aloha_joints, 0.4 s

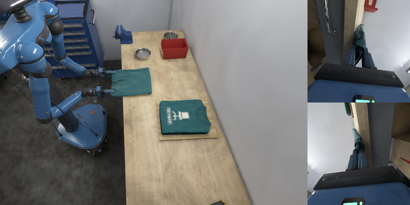R joints -44 -30 120 -83 -46 -5, 422 -105 898, 100 -2 -10, -10 0 -100, 6. L joints -42 -29 120 -81 -40 -8, 436 91 908, 100 -3 -8, 8 0 100, 24. Torso joints 627. Base. Camera 597 -1021 1991, 10 57 -81, 99 -14 3
[-0.724, -0.498, 2.098, -1.409, -0.705, -0.140, 0.25, -0.769, -0.529, 2.093, -1.443, -0.797, -0.085, 0.07, 0.627, 0.000, 0.000, 0.000]

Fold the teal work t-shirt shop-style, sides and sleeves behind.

[-0.762, -0.534, 2.121, -1.430, -0.741, -0.113, 0.25, -0.769, -0.529, 2.094, -1.443, -0.797, -0.085, 0.00, 0.627, 0.000, 0.000, 0.000]
